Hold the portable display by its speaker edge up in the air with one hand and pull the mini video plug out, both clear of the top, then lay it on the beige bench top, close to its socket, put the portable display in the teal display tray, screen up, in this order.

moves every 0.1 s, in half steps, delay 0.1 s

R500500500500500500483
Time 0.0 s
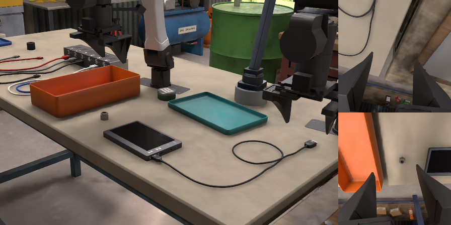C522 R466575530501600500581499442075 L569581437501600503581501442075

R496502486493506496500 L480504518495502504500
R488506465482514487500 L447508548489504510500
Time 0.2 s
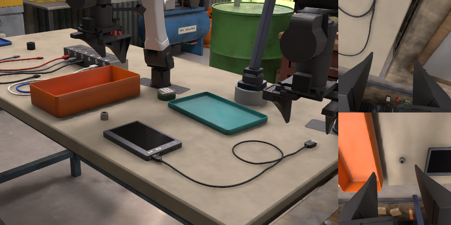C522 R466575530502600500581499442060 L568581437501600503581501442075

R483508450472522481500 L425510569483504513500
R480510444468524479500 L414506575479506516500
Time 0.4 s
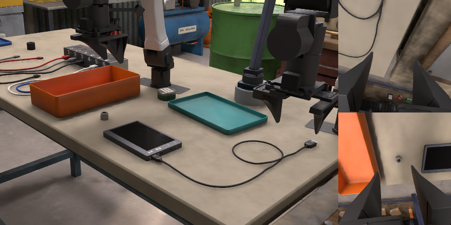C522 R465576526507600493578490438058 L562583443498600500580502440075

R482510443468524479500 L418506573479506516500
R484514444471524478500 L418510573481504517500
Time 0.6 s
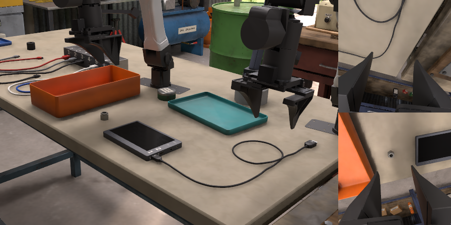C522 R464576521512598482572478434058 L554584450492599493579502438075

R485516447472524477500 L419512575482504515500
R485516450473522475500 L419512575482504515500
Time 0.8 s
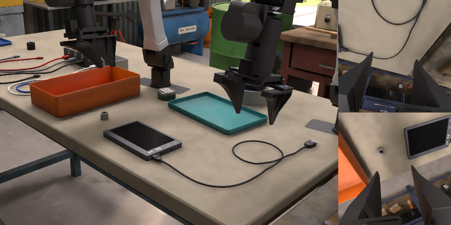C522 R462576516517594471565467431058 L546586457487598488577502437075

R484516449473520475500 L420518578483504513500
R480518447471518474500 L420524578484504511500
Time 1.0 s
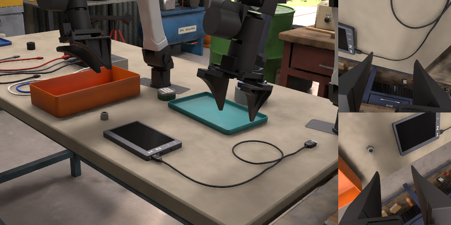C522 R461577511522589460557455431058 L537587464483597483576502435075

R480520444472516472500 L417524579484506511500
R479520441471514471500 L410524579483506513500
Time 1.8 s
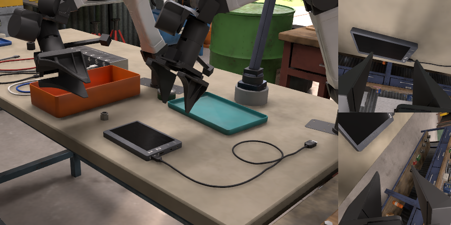C522 R454582488541554427524416451058 L506596494465587466570500429075

R477536433472494469500 L450540538493502508500
R477536433472490469500 L470522520
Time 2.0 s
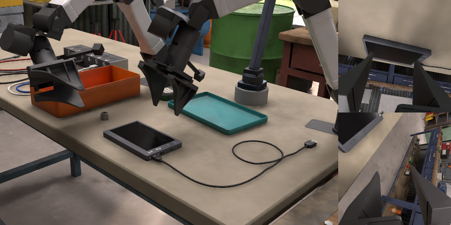C522 R452585482548542423515410460058 L500600498462585464569500427075

R478536431472488469500
R481538433472486472500
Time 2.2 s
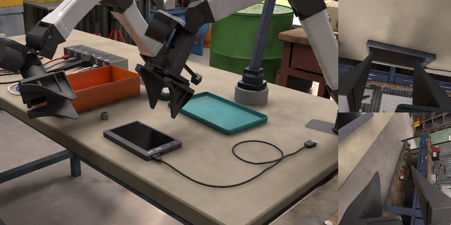C522 R450589476554529421506405469058 L499602500462585464569500427075

R490532450480488479500
R499520474491492488500
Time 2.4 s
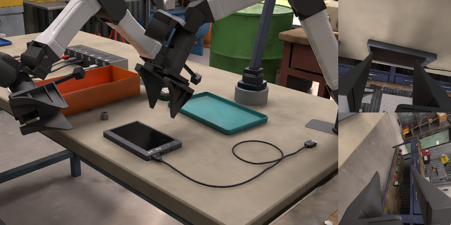C522 R448592469559517421499403478058 L499602500462585464568500427075

hold
hold
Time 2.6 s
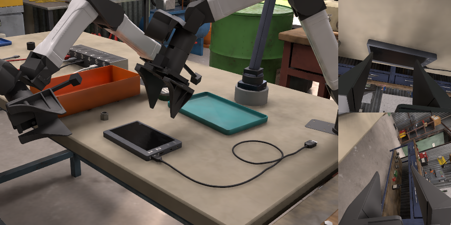C522 R448593468561514422496402479058 L499602500462585464568500427075

R502508497 L489506498
R504518498498494499500 L492524486498500499500
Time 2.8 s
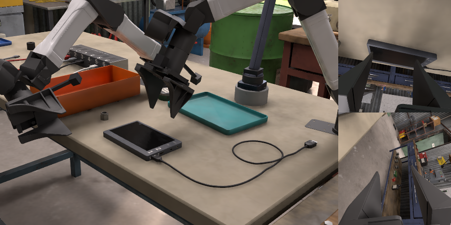C522 R448593468561514422496402479058 L499602500462585464569500427075

R505528499499492497500 L496546475500502493500
R506532501501492498500 L503560471501504491500
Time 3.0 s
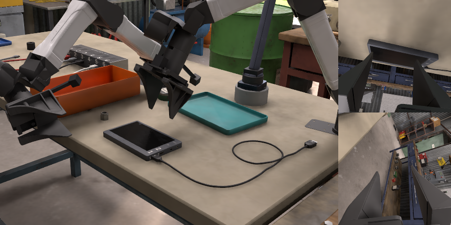C522 R448594468562514422496402480058 L498603498462585464568500427075

R506530501501492498500 L505562475501500491500
R505530499499490497500 L498548476499494495500
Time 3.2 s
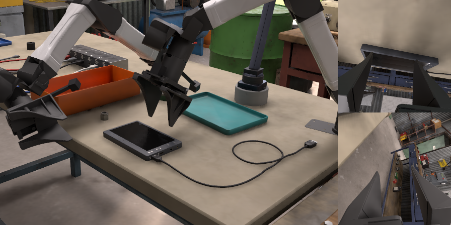C522 R448597468563514424497402479058 L499608496464586464568498426075

R505532499499490497500 L487534471498486496500
R507534500501490498500 L475520460497478498500
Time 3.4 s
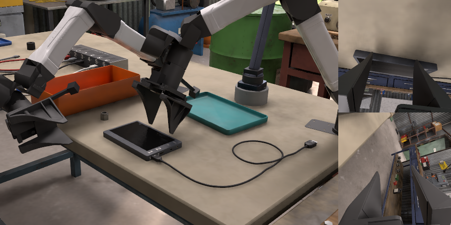C522 R448599468565514425497402480058 L499611494466587463569496428075

R507534500501492498500 L461508452497472501500
R505532499502492497500 L457504442497470501500
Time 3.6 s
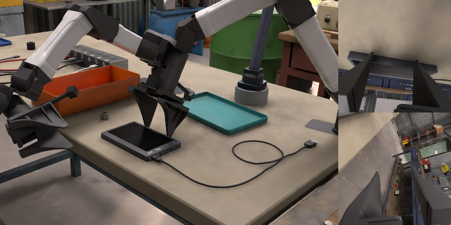C522 R448602468567514427498402479058 L496612491469587461574496433075

R504532500500492496500 L457504438496468500500
R504532500499492497500 L461506436495468501500
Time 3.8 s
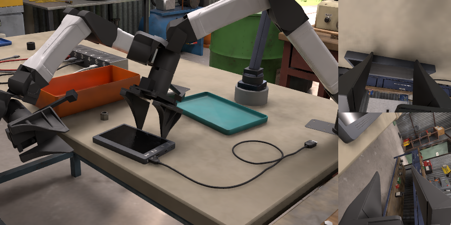C522 R448604468568514428498402479058 L492612487473587459579496439075

R506532501499492497500 L463506437495472501500
R505524499 L468506440496480500500
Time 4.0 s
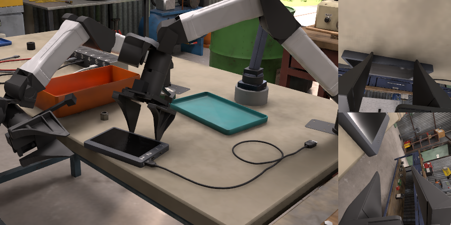C522 R448607468570514430499402480058 L488612483476587456584496446075

L473506447
L484504460495492501500
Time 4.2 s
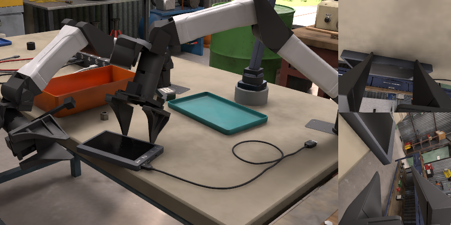C522 R448608468570514430499402480058 L486613479479587456587495450075

R507506500
hold
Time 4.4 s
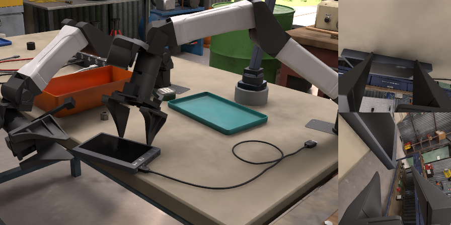C522 R448608468570514430499402480058 L484612477479587455587496451075

hold
R525496496496494500500 L512476500497504501500
R544488491490490501500 L521444512497510505500
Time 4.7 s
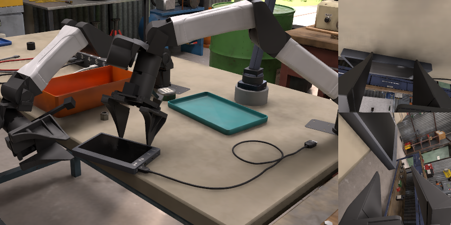C522 R448608468570514430499402480058 L484612477478586455587497451075

R552486486491490504500 L540424507499518506500
R545480482491492504500 L549418503501528510500
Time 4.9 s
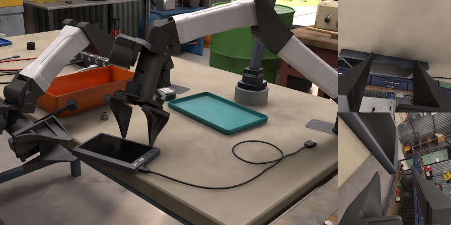C522 R451609468572512432500402482058 L486609478477586455586496449075

R537476476490494506500 L557422506502536513500
R531476474490496506500 L563428502499540513500
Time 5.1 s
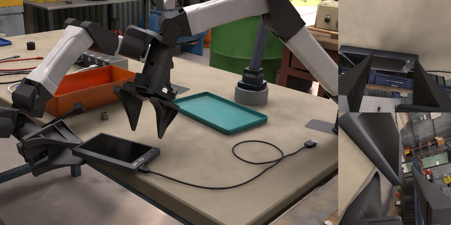C522 R456610466574512434500402483058 L491603478473586457582497442075

R523478481 L569438497499542513500
L573446494498542511500
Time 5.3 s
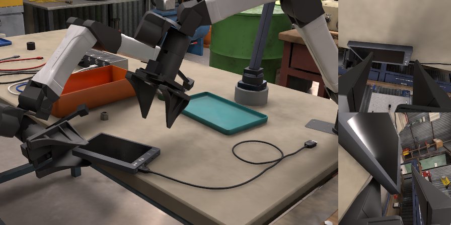C522 R459609464575511435501401485058 L497597479463585462573501432075

L570448495499540509500
R502486497498500503500 L563448495499538509500
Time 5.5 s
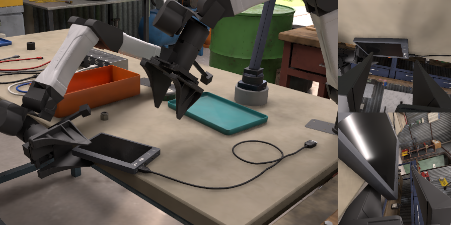C522 R460609463575510435502401486058 L504592478456583467563503422075

L541464496498526508500
hold
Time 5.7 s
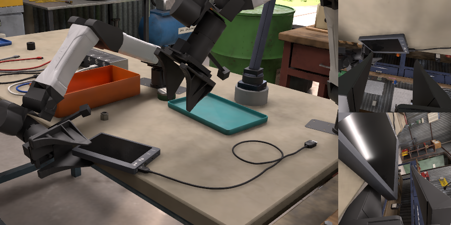C522 R460609463575510435502401486058 L510587478450582473552504415075

L504494500
hold
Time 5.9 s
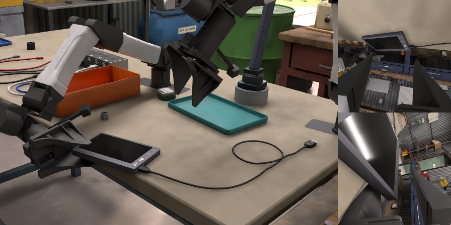C522 R460609464575510435502401486058 L512585478448581474548503412075

R502484497498500503460 L502496501501504503463
R502484497498500503460 L506494501500514504500
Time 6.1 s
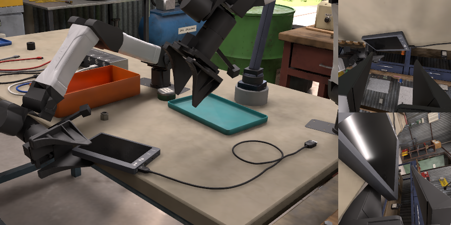C522 R460609464575510435502401486058 L512585478448581474548503413075

R500484496498500503460 L512490500500526507500
R500484496498500503477 L513486498498534511500
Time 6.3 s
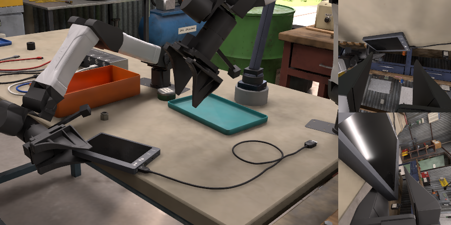C522 R461609464575510435502401486023 L513586478447581476545504411075

R500490493 L513486498497536512500
R501476494501504505500 L512486500497536512500
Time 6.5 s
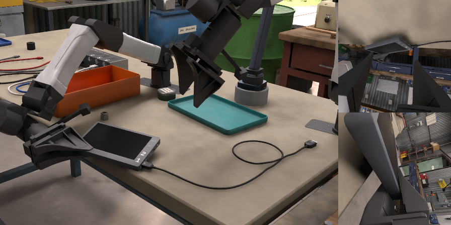C522 R461608464576508436500401488014 L515585478443580482535504407075

R505458496502502504500 L512488500497534512500
R509432501499500502500 L513488498497536512500
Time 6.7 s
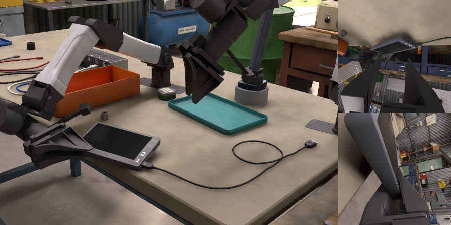C522 R461607464576509436501401488014 L516585478439578489524505403038

R512408507497496501500 L514490499498536511500
R518388520493494500500 L516490500499536509500
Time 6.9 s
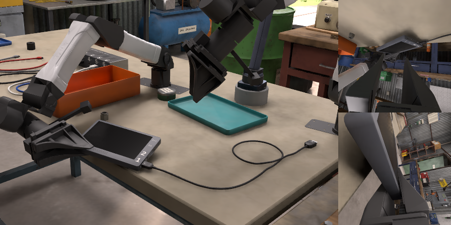C522 R461605464575510435502401487014 L517584478436577496512505401038

R524382535491494504500 L517492503499536509500
R532386551488494505500 L520494502500534507500
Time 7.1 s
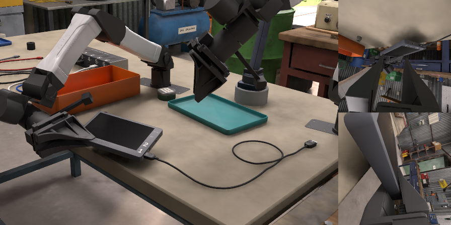C522 R462599466576511436503401487014 L519584478434575503500505400038

R544394567489494503500 L523496504500534507500
R551414576491494499500 L523494504500534507500
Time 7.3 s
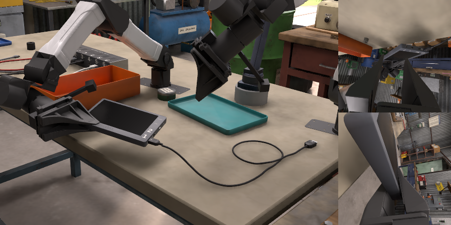C522 R464592470576512436507401490014 L520584479433573511488504401038

R554430582491494499500 L521492503500536507500
R554442590491494499500 L521492500500536507500
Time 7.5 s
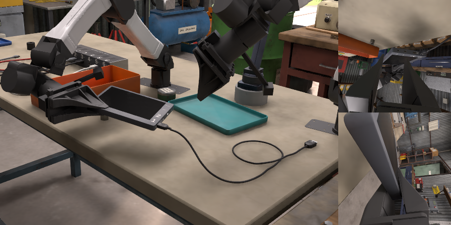C522 R469586476576512437510401493014 L521583479433572518477503403038

R554448594493496500500 L518492501501532505500
R557448593493496500500 L509492501500522504500
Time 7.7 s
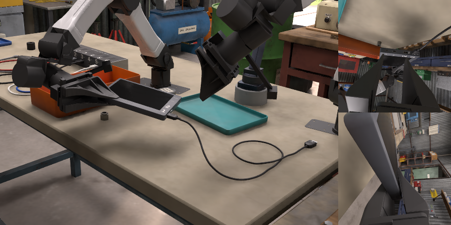C522 R474584484577513438513401495014 L523584479434571526466503406038

R554448585493496500500
R539454555493498496500
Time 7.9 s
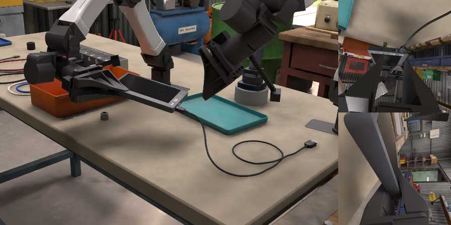C522 R479582493578515439517402497014 L525583479436570531458502409038

hold
hold
